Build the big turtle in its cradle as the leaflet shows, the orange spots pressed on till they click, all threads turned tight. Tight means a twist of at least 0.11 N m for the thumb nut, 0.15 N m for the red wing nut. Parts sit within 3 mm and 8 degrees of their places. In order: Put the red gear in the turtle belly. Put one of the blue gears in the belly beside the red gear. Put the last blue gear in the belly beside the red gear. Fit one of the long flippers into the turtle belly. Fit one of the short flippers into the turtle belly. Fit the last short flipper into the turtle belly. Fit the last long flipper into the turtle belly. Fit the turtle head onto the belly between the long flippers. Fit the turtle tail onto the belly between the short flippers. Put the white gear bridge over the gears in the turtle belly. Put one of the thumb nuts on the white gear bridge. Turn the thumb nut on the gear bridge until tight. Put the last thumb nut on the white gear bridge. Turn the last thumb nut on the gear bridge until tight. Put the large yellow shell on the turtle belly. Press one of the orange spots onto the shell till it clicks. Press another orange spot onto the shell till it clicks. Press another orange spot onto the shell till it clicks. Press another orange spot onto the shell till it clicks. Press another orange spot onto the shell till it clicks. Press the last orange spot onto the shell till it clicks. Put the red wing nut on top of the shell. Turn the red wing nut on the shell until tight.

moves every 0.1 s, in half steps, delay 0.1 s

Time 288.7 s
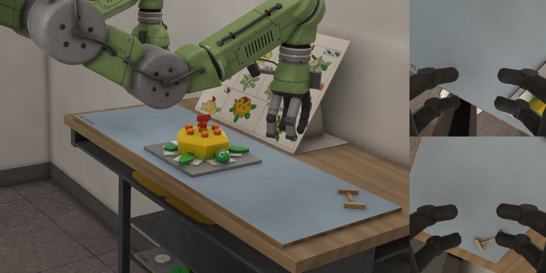C519 R543604551500600500538500593040t519472631i518528631m482528631r482472631e480569518 L468604647500600500593500464040t519528631i518472631m482472630r482528630e411559598

L501498498500500500500
hold
hold
hold
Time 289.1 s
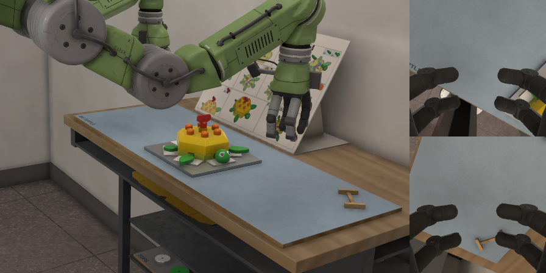C519 R543604551500600500538500593040t519472631i518528631m482528631r482472631e480569518 L468604647500600500593500464040t519528631i518472631m482472630r482528630e411559598

hold
hold
hold
hold
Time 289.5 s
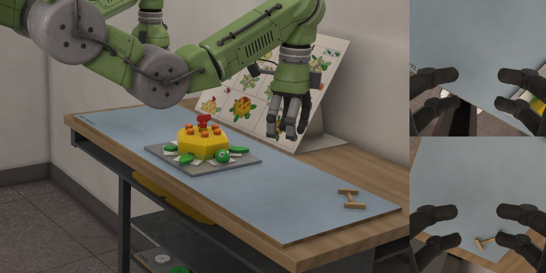C519 R543604551500600500538500593040t519472631i518528631m482528631r482472631e480569518 L468604647500600500593500464040t519528631i518472631m482472630r482528630e411559598

hold
hold
hold
hold
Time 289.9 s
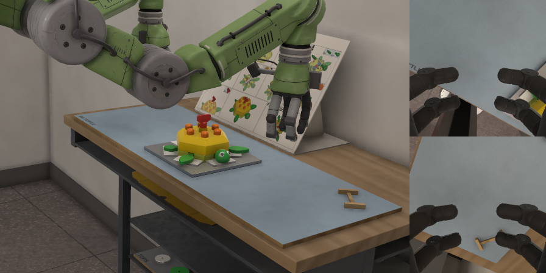C519 R543604551500600500538500593040t519472631i518528631m482528631r482472631e480569518 L468604647500600500593500464040t519528631i518472631m482472630r482528630e411559598

done
